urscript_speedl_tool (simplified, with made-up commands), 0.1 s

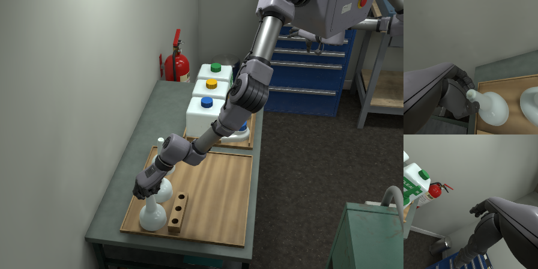R 458 904 1791, -12 77 63, -74 -49 46, 96, tips 15 -12 123, 26 105 124, 5 106 125, -16 106 122, -40 102 103. L -200 1073 984, 0 100 0, 94 0 35, 31, tips 15 -25 124, 23 -72 125, 5 -72 125, -11 -40 65, -27 -37 59. Base. Camera 1234, -1 63 77, 100 1 0

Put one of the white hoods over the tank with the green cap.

right: speedl(in_tool([0.000, 0.000, 0.000, 0.00, 0.00, 0.00]), a=5)
right: rq_move(0)
right: set_thumb([0.000, 0.000, 0.000])
right: set_index([0.000, 0.000, 0.000])
right: set_middle([0.000, 0.000, 0.000])
right: set_ring([0.000, 0.000, 0.000])
right: set_little([0.000, 0.000, 0.000])
left: speedl(in_tool([-0.002, 0.002, 0.041, 0.00, 0.00, 0.00]), a=5)
left: rq_move(156)
left: set_thumb([0.000, 0.000, 0.000])
left: set_index([0.000, 0.000, 0.000])
left: set_middle([0.000, 0.000, 0.000])
left: set_ring([0.000, 0.000, 0.000])
left: set_little([0.000, 0.000, 0.000])
set_base([0.000, 0.000, 0.00])
